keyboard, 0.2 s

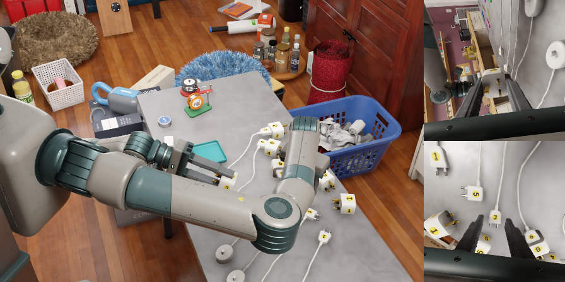R 244 1109 1070, 10 98 14, -81 0 59, 47. L 16 1015 1018, 93 29 -24, -28 96 8, 44. Camera 1151, -2 65 76, 100 2 0

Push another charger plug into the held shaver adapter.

R> f10 L> x12
